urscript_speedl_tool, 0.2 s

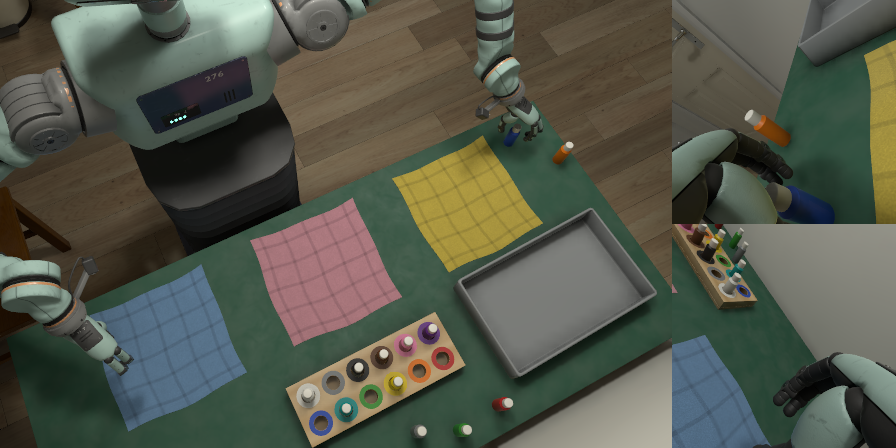R -366 980 148, 0 100 0, 67 0 -75, 36, tips 13 15 104, 18 64 105, 3 64 105. L 425 1101 658, 0 100 0, -95 0 31, 45, tips 13 -10 105, 17 -68 106, 4 -69 105. Base. Camera 1152, 1 93 36, 100 -1 0

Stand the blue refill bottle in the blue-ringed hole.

speedl(in_tool([0.000, 0.000, 0.000, 0.00, 0.00, 0.00]), a=5) # right
rq_move(139) # right
set_thumb([0.000, 0.000, 0.000]) # right
set_index([0.000, 0.000, 0.000]) # right
set_middle([0.000, 0.000, 0.000]) # right
speedl(in_tool([0.000, 0.000, 0.000, 0.00, 0.00, 0.00]), a=5) # left
rq_move(146) # left
set_thumb([0.000, -0.016, 0.000]) # left
set_index([0.000, 0.013, 0.000]) # left
set_middle([0.000, 0.013, 0.000]) # left
set_base([0.000, 0.000, 0.00])
